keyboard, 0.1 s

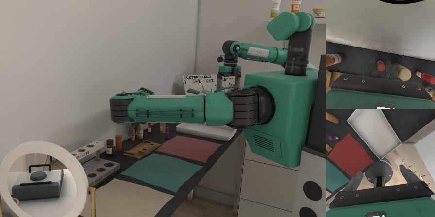R 336 301 1519, 0 100 0, 83 0 56, 110. L -137 524 1458, -30 94 16, 45 -1 89, 33. Base. Camera 567, 1 26 97, 100 -3 0

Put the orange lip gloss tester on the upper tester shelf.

L> w1 x33
